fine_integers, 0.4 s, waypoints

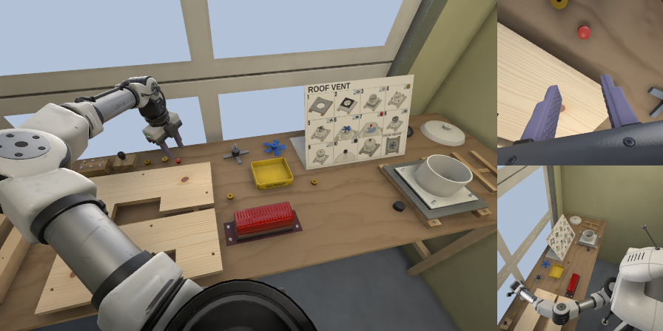R 816 198 102, 1 -13 -99, 82 -57 8, 44. Base. Camera 249 -7 604, 68 -6 -73, -9 -100 0
81620,19774,10237,26842,13954,-767,4415,0,0,0

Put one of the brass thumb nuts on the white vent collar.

84585,30634,8318,25515,17938,-245,4415,-17,-23,-1
